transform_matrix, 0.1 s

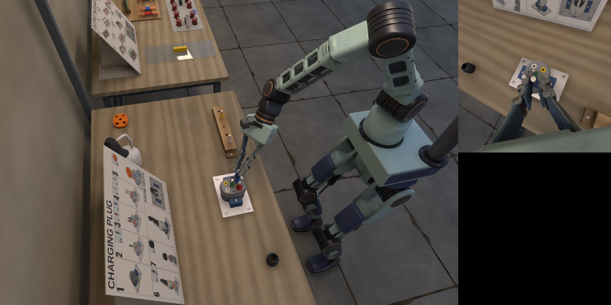R 527 -3 126, 45 35 -82, 61 -79 -1, 12. Base. Camera 745 565 999, -18 -58 -79, -97 24 4
matrix: 0.651 0.611 0.449 0.527 0.499 -0.791 0.352 -0.003 0.571 -0.005 -0.821 0.126; gripper: 0.012
base: 0.000 0.000 0.000

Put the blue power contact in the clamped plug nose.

matrix: 0.651 0.611 0.450 0.526 0.500 -0.791 0.351 -0.003 0.571 -0.004 -0.821 0.122; gripper: 0.000
